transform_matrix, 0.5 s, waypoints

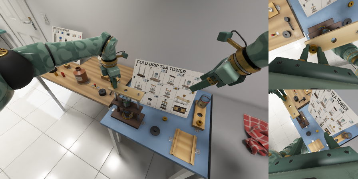R 414 -261 389, 39 32 -86, 64 -77 1, 73. L 567 72 262, 0 0 -100, -91 -42 0, 27. Base. Head -4 45. Camera 126 -5 664, 70 -5 -71, -7 -100 0
right matrix: 0.664 0.636 0.393 0.414 0.551 -0.772 0.317 -0.261 0.505 0.005 -0.863 0.389; gripper: 0.073
left matrix: 0.416 -0.909 0.001 0.567 -0.909 -0.416 -0.002 0.072 0.002 0.000 -1.000 0.262; gripper: 0.027
base: 0.000 0.000 0.000
head: -0.067 0.794

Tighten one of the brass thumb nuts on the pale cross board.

right matrix: 0.663 0.639 0.391 0.414 0.553 -0.770 0.320 -0.260 0.505 0.004 -0.863 0.389
left matrix: -0.624 -0.782 -0.002 0.567 -0.782 0.624 -0.001 0.071 0.002 0.001 -1.000 0.263; gripper: 0.023
base: 0.000 0.000 0.001
head: -0.065 0.795
